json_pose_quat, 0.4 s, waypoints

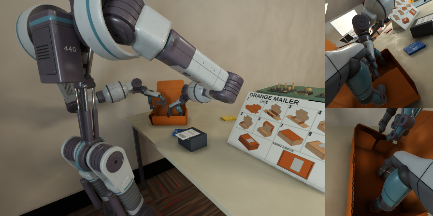R 631 -38 22, 2 1 -100, 17 98 1, 77, tips 23 7 153, 31 104 154, 6 105 154. L 580 68 114, 6 -26 -96, -26 93 -27, 33, tips 23 -22 138, 24 -96 140, 8 -55 93. Base. Camera -433 -581 481, 81 50 -29, 50 -86 -9
{"right": {"position": [0.631, -0.038, 0.022], "rotation": [0.010, 0.087, 0.996, 0.004], "gripper": 0.077, "thumb": [0.023, 0.007, 0.153], "index": [0.031, 0.104, 0.154], "middle": [0.006, 0.105, 0.154]}, "left": {"position": [0.580, 0.068, 0.114], "rotation": [0.013, -0.134, 0.982, -0.135], "gripper": 0.033, "thumb": [0.023, -0.022, 0.138], "index": [0.024, -0.096, 0.140], "middle": [0.008, -0.055, 0.093]}, "base": [0.000, 0.000, 0.000]}

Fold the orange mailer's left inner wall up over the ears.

{"right": {"position": [0.632, -0.041, 0.001], "rotation": [0.013, 0.088, 0.996, 0.004], "gripper": 0.074, "thumb": [0.021, 0.012, 0.153], "index": [0.030, 0.105, 0.155], "middle": [0.006, 0.105, 0.155]}, "left": {"position": [0.592, 0.046, 0.102], "rotation": [0.016, -0.160, 0.978, -0.134], "gripper": 0.034, "thumb": [0.025, -0.021, 0.139], "index": [0.023, -0.096, 0.140]}}
